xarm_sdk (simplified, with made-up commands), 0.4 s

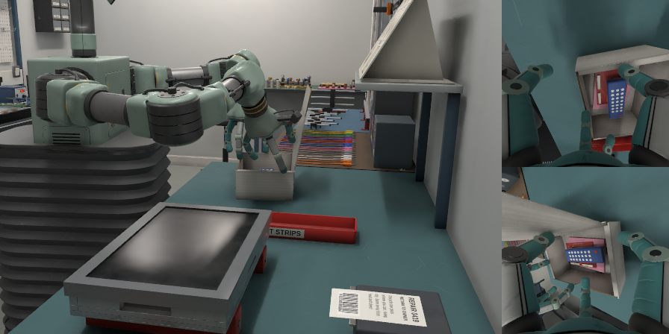R 527 -53 117, 32 49 -81, -63 -52 -57, 105, tips 0 -59 147, 53 30 147, -53 31 147. L 435 107 90, 3 -1 -100, 94 35 3, 108, tips 0 62 147, 53 -31 147, -55 -30 146. Base. Camera 539 -1358 404, -6 97 -24, 100 6 1
right.set_servo_cartesian([526.7, -52.8, 117.4, -145.0, 8.1, -44.8])
right.set_gripper_position(628)
right.move_thumb(0.0, -59.2, 147.3)
right.move_index(52.7, 30.4, 146.5)
right.move_middle(-53.0, 30.9, 146.9)
left.set_servo_cartesian([435.4, 107.5, 90.1, 178.5, 1.1, 110.3])
left.set_gripper_position(644)
left.move_thumb(0.0, 61.8, 146.7)
left.move_index(52.9, -30.8, 147.0)
left.move_middle(-54.7, -30.3, 146.4)
base.move(0.0, 0.0, 0.0)

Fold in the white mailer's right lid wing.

right.set_servo_cartesian([529.1, -52.9, 117.2, -145.1, 8.2, -45.1])
right.set_gripper_position(648)
right.move_thumb(0.0, -64.1, 146.9)
right.move_index(52.8, 30.3, 146.3)
right.move_middle(-52.7, 31.1, 146.7)
left.set_servo_cartesian([435.1, 110.2, 81.2, 180.1, 0.1, 110.8])
left.set_gripper_position(633)
left.move_thumb(0.0, 64.0, 146.6)
left.move_index(53.2, -31.0, 147.0)
left.move_middle(-49.5, -28.4, 147.5)
base.move(0.0, -0.1, 0.0)
